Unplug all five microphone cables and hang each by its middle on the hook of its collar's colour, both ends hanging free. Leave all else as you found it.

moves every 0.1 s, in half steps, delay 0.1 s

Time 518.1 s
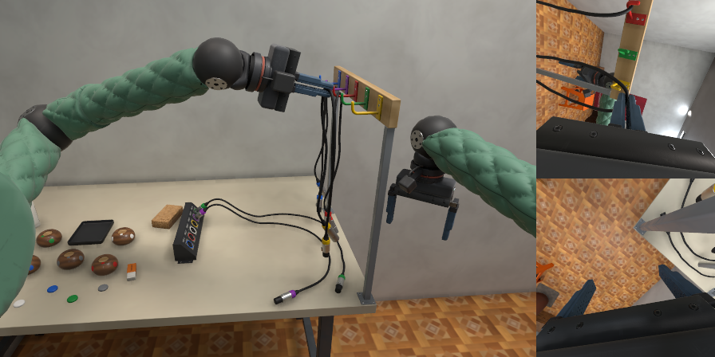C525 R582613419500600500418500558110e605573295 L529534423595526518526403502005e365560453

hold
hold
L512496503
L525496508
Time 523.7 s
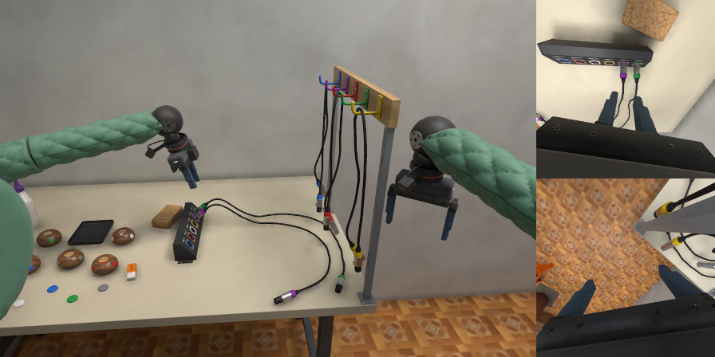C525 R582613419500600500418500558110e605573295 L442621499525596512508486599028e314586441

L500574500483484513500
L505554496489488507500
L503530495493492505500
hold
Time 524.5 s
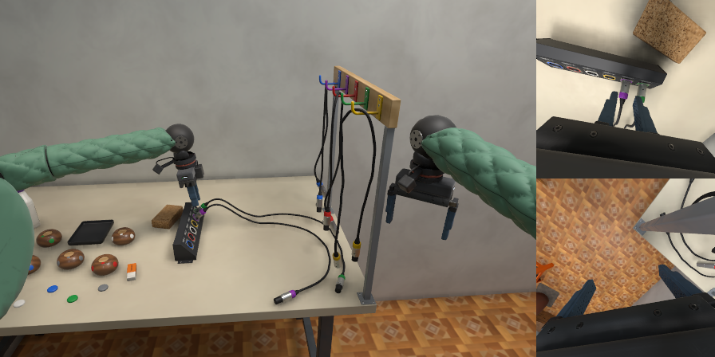C525 R582613419500600500418500558110e605573295 L441638500514599500494501600028e319590444

L504496498
L505496496
hold
L502496497
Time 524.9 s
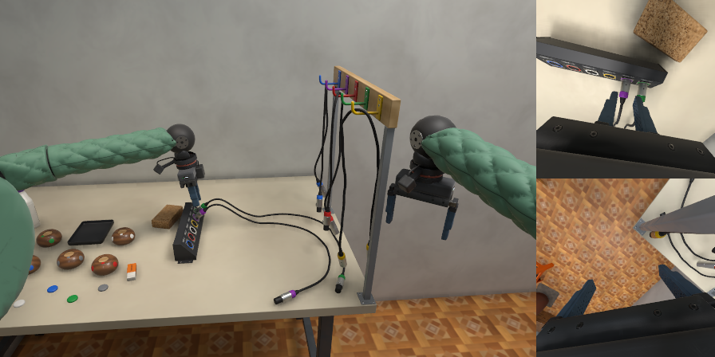C525 R582613419500600500418500558110e605573295 L441638500514599500494501600028e320590444

hold
hold
hold
hold
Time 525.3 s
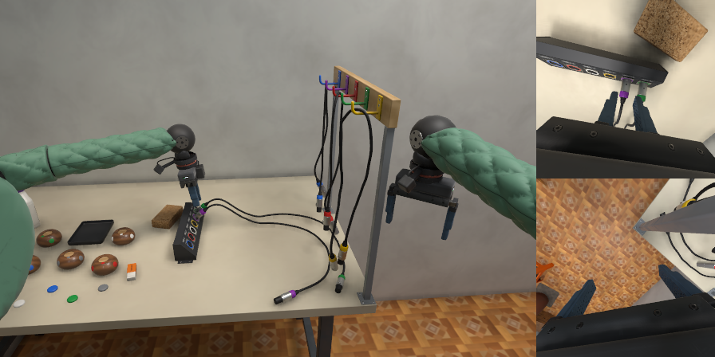C525 R582613419500600500418500558110e605573295 L441638500514599500494501600028e320590444

hold
L504518498
L506538497
L508544498
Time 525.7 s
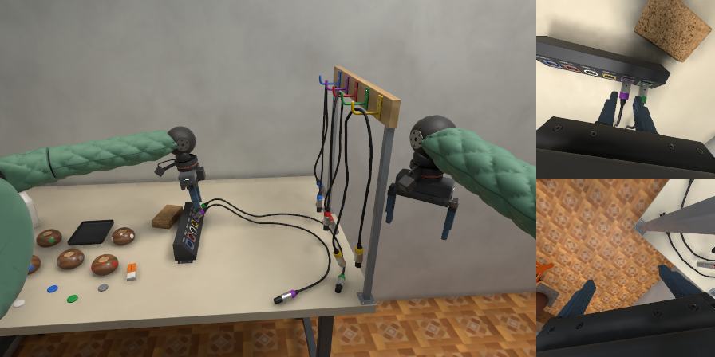C525 R582613419500600500418500558110e605573295 L442640500514599500494501600028e320591445

L508538498
L504532498
L504524498
L502514497
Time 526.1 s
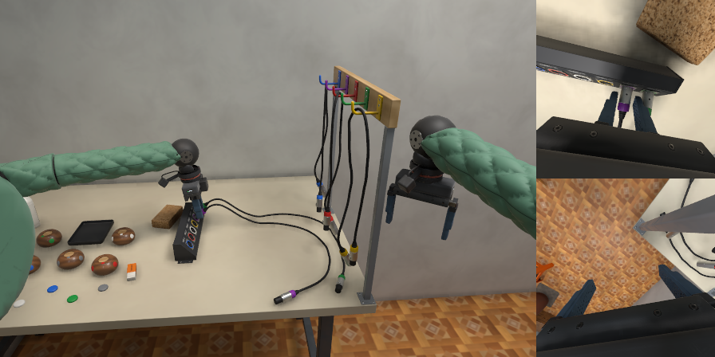C525 R582613419500600500418500558110e605573295 L443650500514599500494501600028e321594445

hold
hold
L501494498503500499472
hold
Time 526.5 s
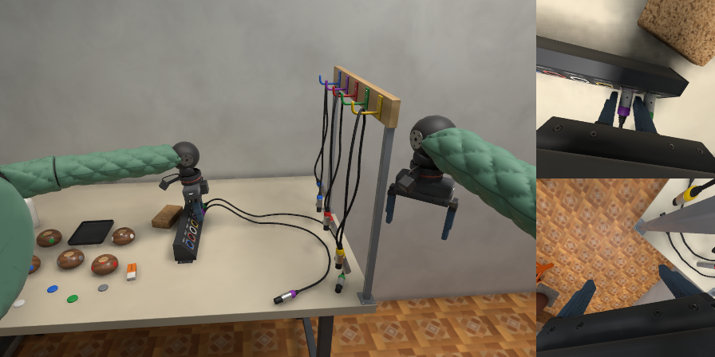C525 R582613419500600500418500558110e605573295 L443652500514599500494500600028e321595445

L501496498500500500500
hold
hold
hold
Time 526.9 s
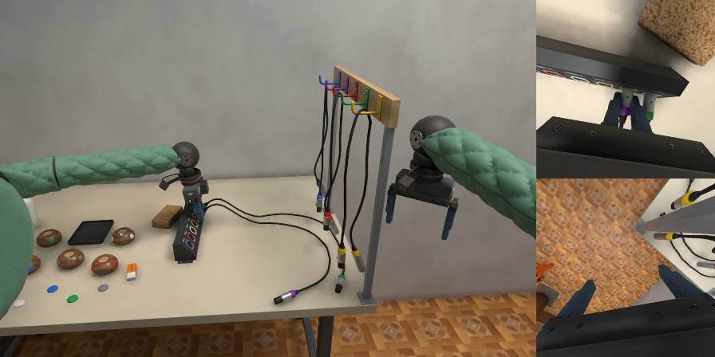C525 R582613419500600500418500558110e605573295 L443652500514599501494500600017e321595445

L503494499
L512486500
L525476501
Re496506514 L535464500e538488518
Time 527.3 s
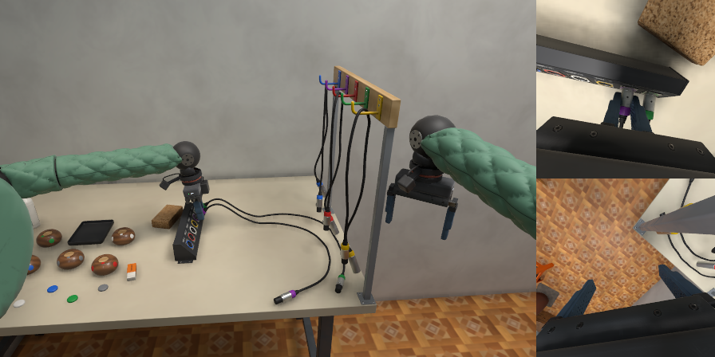C525 R581613419500600500418500558110e605573295 L444651500513599500494501600017e322595445

L535464495e541484517
Re496506514 L526474476501496503500
L515482455499494506500e518500508
L506486427497492510500e515500506
